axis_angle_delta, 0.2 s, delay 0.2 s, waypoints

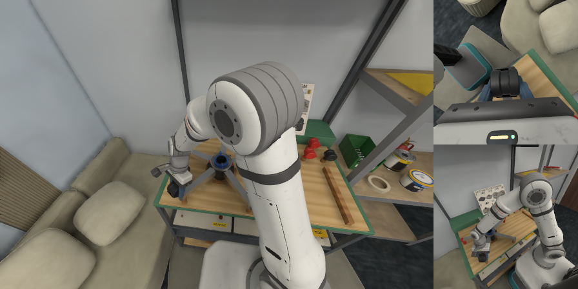R 314 369 145, -22 16 -96, 59 81 0, 45. Base. Camera 5 161 737, 71 10 -70, 14 -99 0

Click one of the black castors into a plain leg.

position: -0.1 0.0 -2.3; gripper: 3.6
base: 0.0 0.0 0.0
